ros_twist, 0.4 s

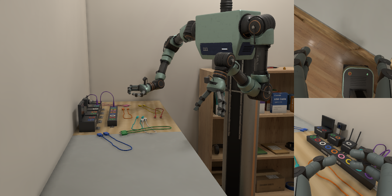R 377 -484 934, 99 7 -16, 11 -95 30, 23, tips 0 -20 130, 12 20 130, -12 20 130. L 415 234 950, 41 0 -91, 0 -100 0, 126, tips 0 75 145, 12 -74 147, -12 -74 147. Base. Camera 1347 1128 1228, -55 -81 -17, -83 56 -1

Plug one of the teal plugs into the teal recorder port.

right_twist: {linear: {x: 0.093, y: 0.177, z: -0.070}, angular: {x: -0.31, y: 0.67, z: 0.71}}
right_gripper: {position: 0.023}
right_thumb: {thumb_x: 0.000, thumb_y: 0.000, thumb_z: 0.000}
right_index: {index_x: 0.000, index_y: 0.000, index_z: 0.000}
right_middle: {middle_x: 0.000, middle_y: 0.000, middle_z: 0.000}
left_twist: {linear: {x: 0.001, y: 0.000, z: 0.000}, angular: {x: 0.00, y: 0.00, z: 0.00}}
left_gripper: {position: 0.126}
left_thumb: {thumb_x: 0.000, thumb_y: 0.000, thumb_z: 0.000}
left_index: {index_x: 0.000, index_y: 0.000, index_z: 0.000}
left_middle: {middle_x: 0.000, middle_y: 0.000, middle_z: 0.000}
cmd_vel: {linear: {x: 0.000, y: 0.000}, angular: {z: 0.000}}
